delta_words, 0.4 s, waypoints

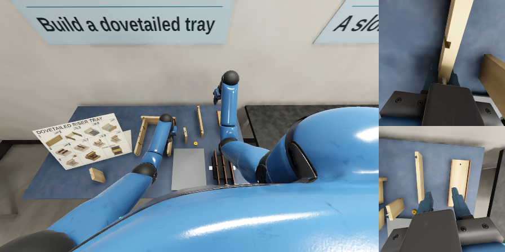R 187 588 562, -1 95 30, 97 -7 25, 42. L -133 818 422, 0 100 0, 100 0 -3, 19. Base. Camera 855, 0 84 54, 100 0 0

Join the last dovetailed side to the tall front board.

R right 0 L down 11 tipaway 0 close 19 B500500500
